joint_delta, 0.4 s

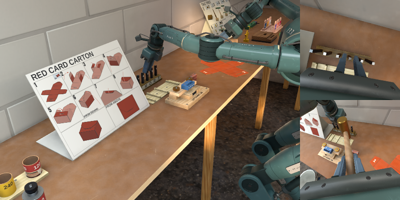R joints 114 38 -96 132 64 -68 -103, 432 -33 200, 66 34 -67, 46 -89 0, 23. L joints 93 11 -92 40 85 -71 23, 708 137 88, 37 -4 -93, -11 -99 0, 22. Torso joints 263. Base. Camera 38 1268 613, 45 -76 -47, -87 -49 -4

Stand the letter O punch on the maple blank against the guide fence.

R498504500509481500511477 L496499477503512516511500 T502
